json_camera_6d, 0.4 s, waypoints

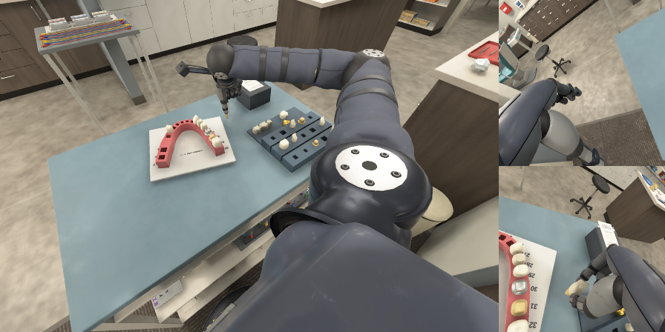R -78 -199 679, 0 62 78, -1 -78 62, 7, tips 15 30 124, 16 59 126, 6 45 63, -10 42 56, -22 42 51. L -470 163 193, 0 62 79, 78 49 -38, 96, tips 15 12 123, 21 -106 124, 4 -106 125, -13 -107 122, -28 -104 102. Base. Head -52 52. Camera 563, 0 -62 -79
{"right": {"position": [-0.078, -0.199, 0.679], "rotation": [-1.000, 0.008, -0.009, -0.012, -0.781, 0.624], "gripper": 0.007, "thumb": [0.015, 0.030, 0.124], "index": [0.016, 0.059, 0.126], "middle": [0.006, 0.045, 0.063], "ring": [-0.010, 0.042, 0.056], "little": [-0.022, 0.042, 0.051]}, "left": {"position": [-0.470, 0.163, 0.193], "rotation": [0.620, -0.617, 0.484, 0.784, 0.489, -0.382], "gripper": 0.096, "thumb": [0.015, 0.012, 0.123], "index": [0.021, -0.106, 0.124], "middle": [0.004, -0.106, 0.125], "ring": [-0.013, -0.107, 0.122], "little": [-0.028, -0.104, 0.102]}, "base": [0.000, 0.000, 0.000], "head": [-0.901, 0.906]}

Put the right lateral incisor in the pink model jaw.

{"right": {"position": [-0.215, -0.225, 0.720], "rotation": [-0.963, -0.209, 0.170, 0.270, -0.756, 0.597], "gripper": 0.000, "thumb": [0.016, 0.040, 0.122], "index": [0.017, 0.049, 0.123], "middle": [0.006, 0.045, 0.063], "ring": [-0.010, 0.042, 0.056], "little": [-0.022, 0.042, 0.051]}, "left": {"position": [-0.470, 0.163, 0.193], "rotation": [0.621, -0.617, 0.483, 0.784, 0.489, -0.382], "gripper": 0.096, "thumb": [0.015, 0.012, 0.123], "index": [0.021, -0.106, 0.124], "middle": [0.004, -0.106, 0.125], "ring": [-0.013, -0.107, 0.122], "little": [-0.028, -0.104, 0.102]}, "base": [0.000, 0.000, 0.000], "head": [-0.901, 0.906]}
